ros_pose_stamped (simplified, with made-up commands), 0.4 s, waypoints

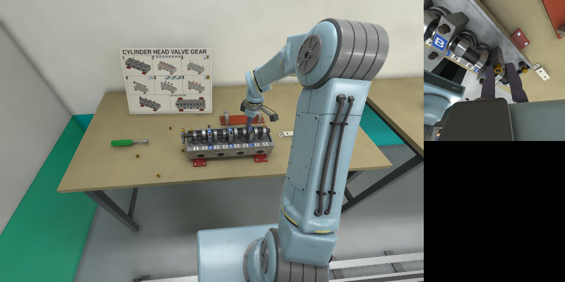R 548 -20 143, 0 0 -100, 83 -56 0, 20. Base. Camera 17 178 673, 64 -5 -76, -8 -100 0
pose: {position: {x: 0.5477, y: -0.0203, z: 0.1426}, orientation: {x: -0.882, y: -0.471, z: 0.000, w: 0.000}}
gripper: {position: 0.0199}
base: {forward: 0.0000, left: 0.0000, turn_left: 0.000}

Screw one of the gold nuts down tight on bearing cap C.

pose: {position: {x: 0.5431, y: -0.0119, z: 0.1606}, orientation: {x: -0.889, y: -0.458, z: 0.000, w: 0.000}}
base: {forward: 0.0000, left: -0.0001, turn_left: 0.000}
